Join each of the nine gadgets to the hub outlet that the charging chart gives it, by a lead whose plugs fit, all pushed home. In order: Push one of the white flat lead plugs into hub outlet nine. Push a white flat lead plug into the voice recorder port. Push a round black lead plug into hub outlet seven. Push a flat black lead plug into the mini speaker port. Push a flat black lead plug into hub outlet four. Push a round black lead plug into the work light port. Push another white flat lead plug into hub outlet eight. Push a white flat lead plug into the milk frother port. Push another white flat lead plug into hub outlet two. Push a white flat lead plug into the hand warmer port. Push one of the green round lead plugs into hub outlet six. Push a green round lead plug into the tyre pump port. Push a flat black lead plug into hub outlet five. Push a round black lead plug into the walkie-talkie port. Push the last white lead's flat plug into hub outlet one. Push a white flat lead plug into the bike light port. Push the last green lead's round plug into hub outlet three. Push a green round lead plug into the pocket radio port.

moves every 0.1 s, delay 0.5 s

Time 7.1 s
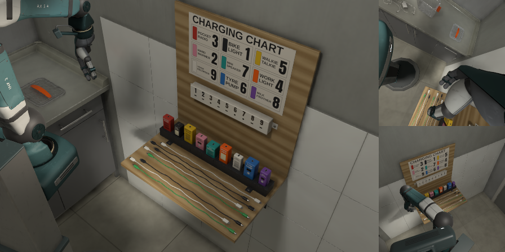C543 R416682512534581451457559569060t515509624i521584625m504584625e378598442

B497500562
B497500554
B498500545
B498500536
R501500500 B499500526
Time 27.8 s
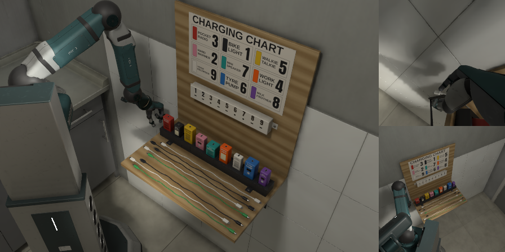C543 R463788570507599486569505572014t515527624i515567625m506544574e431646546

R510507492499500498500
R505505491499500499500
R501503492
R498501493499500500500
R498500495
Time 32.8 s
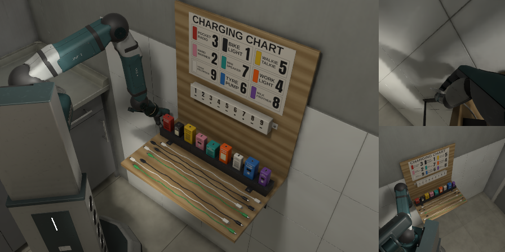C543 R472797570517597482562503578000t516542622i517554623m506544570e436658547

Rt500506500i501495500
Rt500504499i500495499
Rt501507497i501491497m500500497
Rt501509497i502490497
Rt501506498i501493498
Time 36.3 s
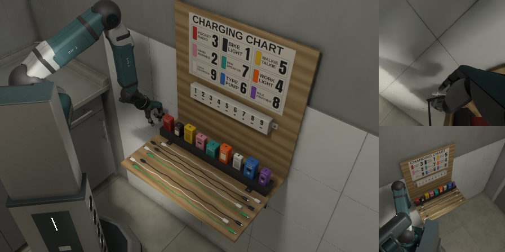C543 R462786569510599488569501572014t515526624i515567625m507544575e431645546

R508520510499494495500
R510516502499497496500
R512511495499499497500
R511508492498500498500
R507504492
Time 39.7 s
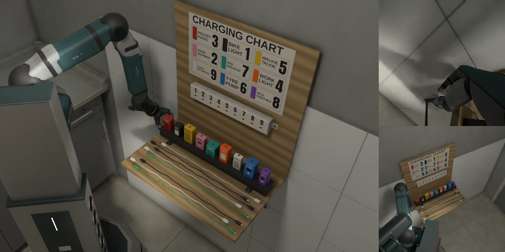C543 R472797571514598483565504576006t515532624i516562625m507544575e436657547

Rt501510496i501491496
Rt501510497m500500497
Rt501510497i502491497m500500497
Rm500500497
Rm500500497
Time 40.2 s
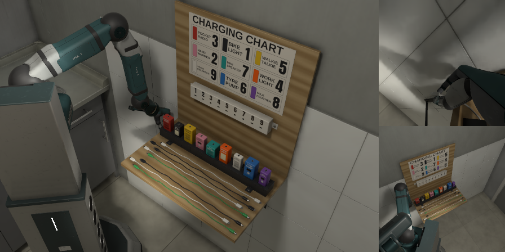C543 R472797571514598483565504576003t515534624i516558626m507544574e436657547

Ri501491497m500500497
hold
Rm500500497
hold
Rm500500497
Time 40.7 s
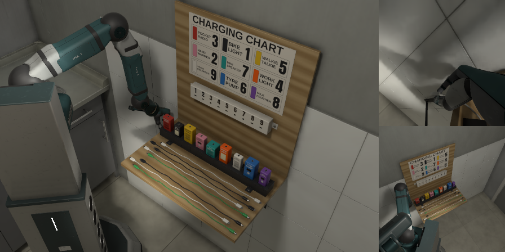C543 R472797571514598483565504576001t515535624i517558625m507544569e436657547

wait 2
Rt501505499i501495499
Rt500499500i500499500m500500501
Rt500498500i500502500
Rt500496500i499504500
Rt500495500i499507500m500500502
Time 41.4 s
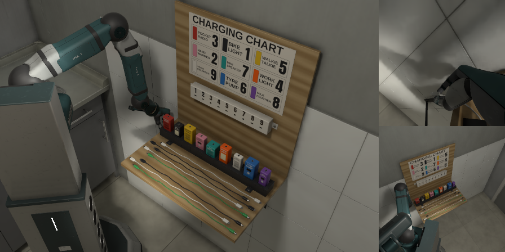C543 R472797571514598483565504576001t515535624i516558625m507544564e436657547

Rm500500504
hold
hold
Rm499500502
hold
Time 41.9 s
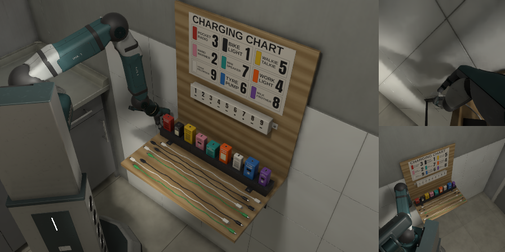C543 R472797571514598483565504576006t515531624i516561625m507544565e436657547

Rm500500502
Rm500500502
Rm500500502
Rm500500502
Rm500500502
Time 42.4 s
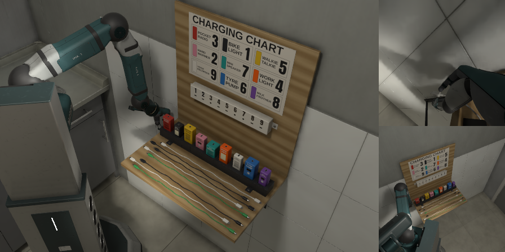C543 R472797571514598483565504576012t515528624i515566626m506544569e436657547

Rm500500502
Rm500500502
hold
hold
R498501500
R497502499
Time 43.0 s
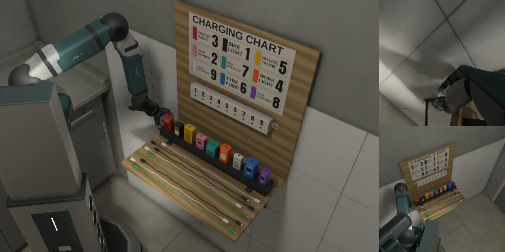C543 R472797571514598483565504576012t515528624i515566626m506544572e436657547

hold
R499500500
hold
hold
Rt500504500i500495500
hold
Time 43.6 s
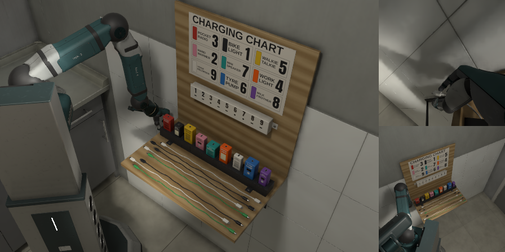C543 R471798570514598483565504576012t515528624i515566626m506543574e436657547

Rt500504500i500494500
Rt500504500i500494500
Ri501494500
Rt500504500i501494500
Rt501502499i501496498
Rt501506498i501493497m500500498
Rt501511497i501490496m500500497
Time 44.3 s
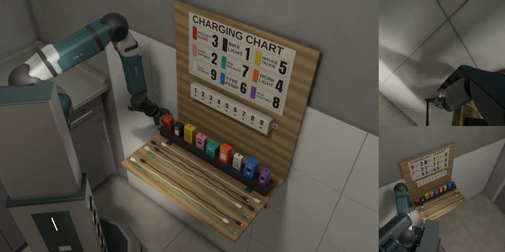C543 R471798570514598483565504576005t515532624i515560626m506544574e436657547

Rt501511497i501491497m500500497
Rt501511497m500500497
Ri502490497m500500497
Rm500500497
hold
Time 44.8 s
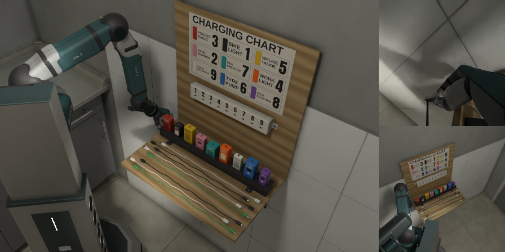C543 R471798570514598483565504576002t515533624i516556625m506544573e436657547

Rm500500497
hold
hold
Rt502511497m500500497
hold
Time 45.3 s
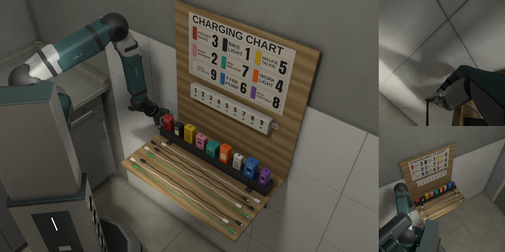C543 R471798570514598483565504576002t515534624i517556626m506544568e436657547

hold
Rt501505498i500495498
Rt500499500i500499500m500500502
Rt500498500i500502500
Rt500496500i500504500m500500501
Rt500493500i499509499m500500502
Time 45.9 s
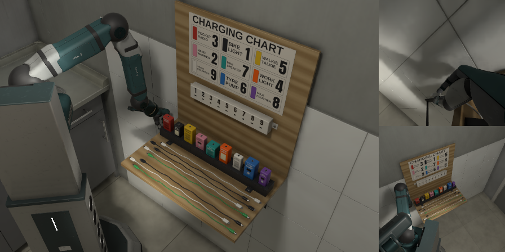C543 R471798570514598483565504576002t515534624i517556626m507544564e436657547

Rt500494500m500499505
Rt500499500m500500504
Rm500501504
Rm500501503
Ri500499500
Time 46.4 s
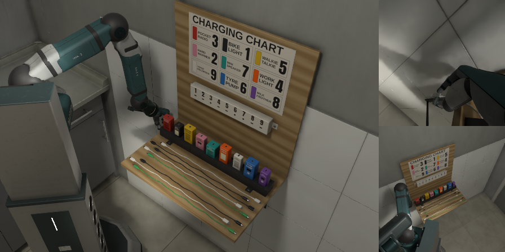C543 R471798570514598483565504576007t515530624i516559626m507544565e436657547

Rm499500502
Rm499500502
Rm500500502
hold
Rm500500501
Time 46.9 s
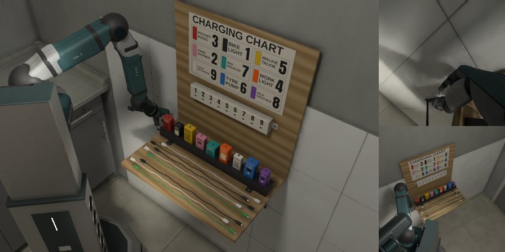C543 R471798570514598483565504576013t515528624i515567625m507544571e436657547

hold
hold
R499501498
R498502497
hold
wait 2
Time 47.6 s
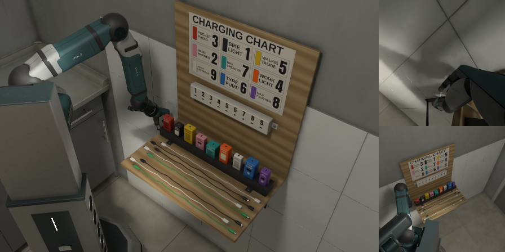C543 R471798570514598483565504576012t515528624i516566625m506544574e436657547

Rt501505500i500497500
hold
Ri500496500
Rt500504500i500496500
Rt500504500i500496500
Rt500504500i500496500
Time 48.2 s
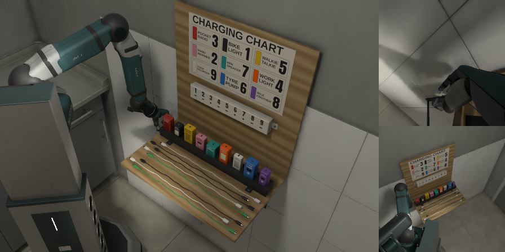C543 R470798570514598483565504576012t515528624i516566625m506544574e436658547

Rt499500500i500499500
Rt500503499i500497499m500500499
Rt501507497i501493497m500500497
Rt501510497i501491497
Rm500500497
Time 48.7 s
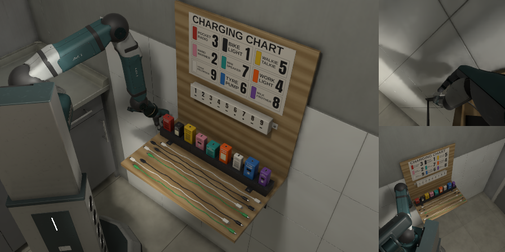C543 R471798570514598483565504576003t515535624i516560625m506544574e436658547

Rm500500497
Rt501509497m500500497
Rm500500497
Rm500500497
hold
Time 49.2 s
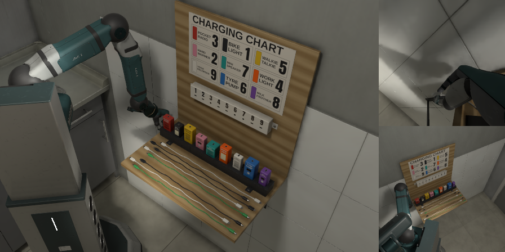C543 R471798570514598483565504576001t515536624i516559625m506544571e436658547

Rm500500497
hold
Rm500500497
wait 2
Rt502513496i502488496
Rt502514495i503487495m500501499
Ri503486495
Ri502486495
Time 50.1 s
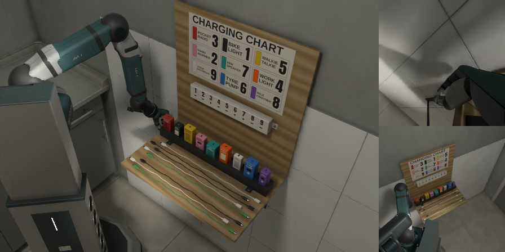C543 R471798570514598483565504576001t515536624i516559625m506545564e436658547

hold
hold
R499495500
R497490500
R496484501500499500500
R495480502
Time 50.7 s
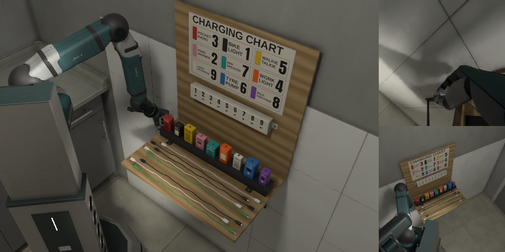C543 R471798570514598483565504576001t515536624i517558625m506545562e436658547

R494475502500499500500
R494472501499499501500
R494467500499499502500
R493462499498499502500
R493458498498499502500
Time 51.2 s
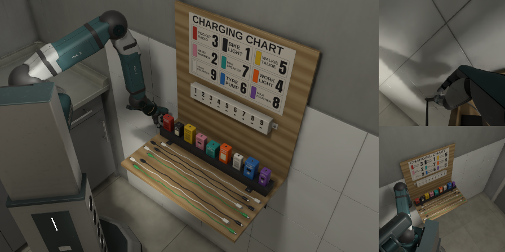C543 R470794570514598483564504576001t515536624i516559625m506545562e435654547

R493457497498500503500
R493456496498500503500
R493456496498500503500
R493454497498500503500
R493452497498500503500
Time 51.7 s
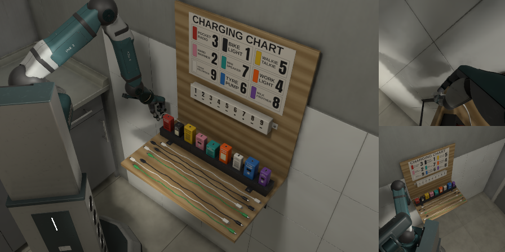C543 R466778570512598482563506578001t515536624i516559625m506545562e428638544

R494449497
R495447497499500501500
R496445498499500501500
R496444499
R497444499499499501500
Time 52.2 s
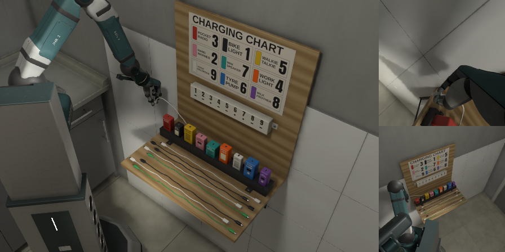C543 R462754568508597479562512578000t515536624i516558625m506545562e413618534

R497444498
R497444498
R496444499
R496444499
R496446498500500500500
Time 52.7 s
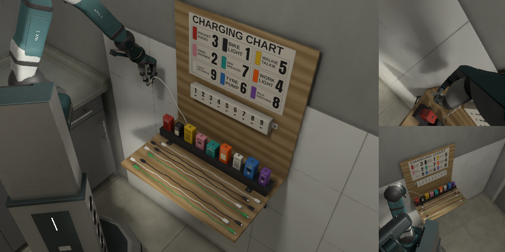C543 R459726567506597478561514578000t515536624i516559625m506545562e393604521

R495449496501500498500
R494452494502500497500
R492454493503500496500
R492455492504501495500
R494456489504502494500
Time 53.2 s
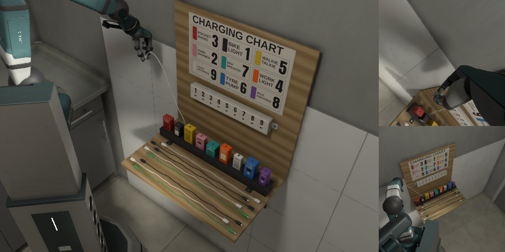C543 R457696566506597478561514578000t515536624i516559625m506545562e375598509

R498459484504503494500
R510469472503508496500
R524482460501513498500
R534494453500515499500
R536500452500516500500
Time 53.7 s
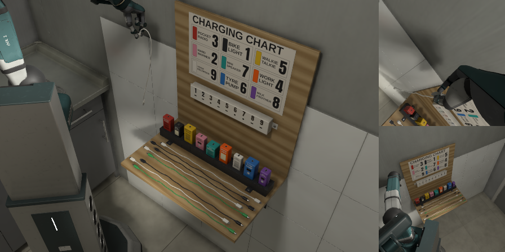C543 R453670563513598482562506578000t515536624i516559625m506545562e361598498

R531502458500513500500
R523502467499509500500
R513502480499505500500
R506501491
hold
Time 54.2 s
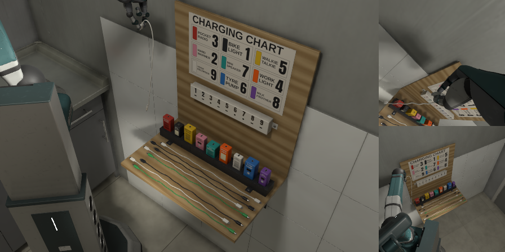C543 R460657548516597484574498567000t515536624i516559625m506545562e353599496

R500500498500500499500
R500501499
hold
hold
hold
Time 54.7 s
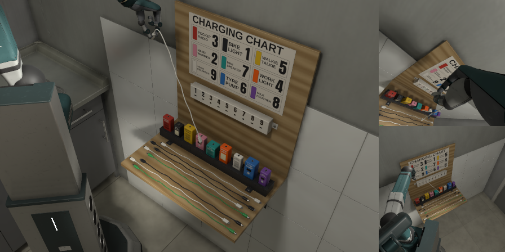C543 R470657535513597482583499555000t515536624i516559625m506545562e356598499

B500500494
B499500480
B498500461
R501500499 B496500446
B496500437
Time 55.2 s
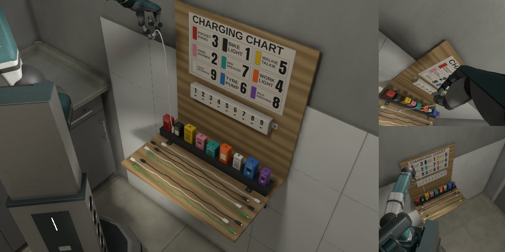C543 R470657534514597482583498555000t515536624i516559625m506545562e356598499

B496500434
B496500437
B497500448
B498500462
B499500479
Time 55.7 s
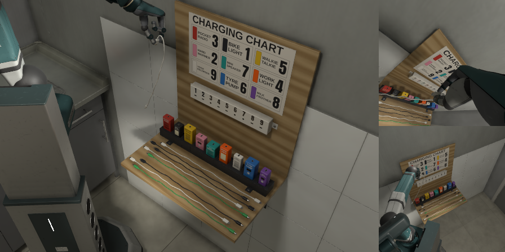C543 R474657523512597480588498547000t515536624i516559625m506545562e357598500

hold
R500499500
hold
R500500500
Rt503513496
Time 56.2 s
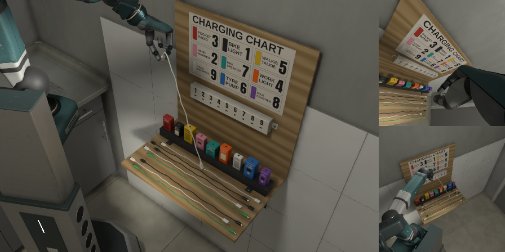C543 R479657499508597478596498528000t515536624i516559625m506545562e360598500

hold
hold
hold
hold
hold
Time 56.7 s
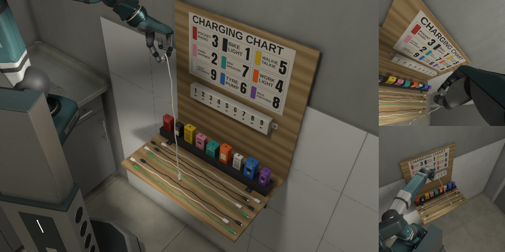C543 R479657498508597478596498527000t515536624i516559625m506545562e360598500

hold
hold
R504500491500502500500t502516494i503485494
R508500481500505500500i503484494
R512499469500508500500t501517494
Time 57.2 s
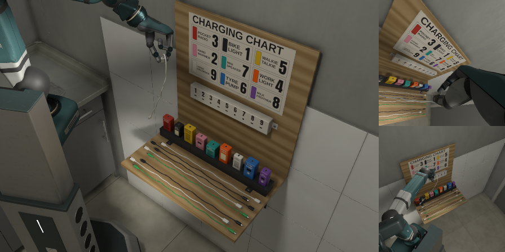C543 R479657498508597478596498527001t517536624i516558625m506545562e360598500

R515499460500509500500
R517499456500510500500
R517499455499510499500
R517499454499509499500
R516499453499509500500
